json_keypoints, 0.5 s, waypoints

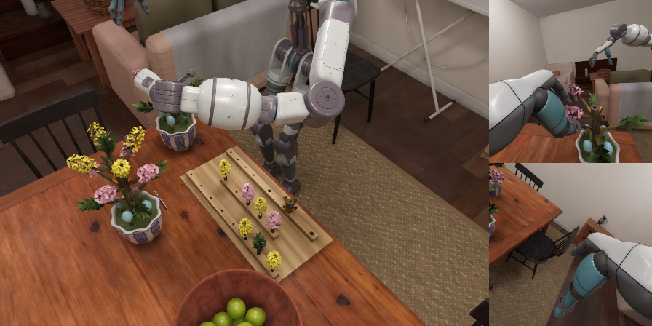R 469 -504 1114, 0 0 -100, 100 0 0, 119, tips 21 -14 152, 30 130 154, 6 130 155. L 668 12 1108, -35 -45 -82, -31 88 -35, 28, tips 22 -24 153, 22 -90 155, 8 -55 83. Base. Camera 1083 948 1866, -42 -50 -76, -75 66 -1
{"right": {"points": [468.9, -503.9, 1234.2, 399.0, -504.0, 1114.4, 538.0, -503.9, 1114.0], "thumb": [21.3, -13.6, 151.9], "index": [30.0, 129.6, 153.6], "middle": [5.7, 130.3, 154.5]}, "left": {"points": [710.5, 65.5, 1207.0, 660.8, 33.0, 1100.0, 675.9, -9.7, 1116.8], "thumb": [22.5, -23.5, 153.0], "index": [22.1, -89.9, 154.7], "middle": [8.5, -54.5, 83.1]}, "base": [0.0, 0.0, 0.000]}

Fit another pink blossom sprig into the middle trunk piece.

{"right": {"points": [468.7, -503.9, 1234.3, 398.9, -504.0, 1114.5, 537.9, -503.9, 1114.2]}, "left": {"points": [727.6, 93.3, 1231.1, 679.2, 66.1, 1121.1, 697.4, 17.1, 1139.1], "thumb": [21.4, -19.5, 153.0], "index": [21.3, -96.3, 154.7], "middle": [8.5, -54.3, 92.1]}, "base": [0.0, -0.1, 0.000]}
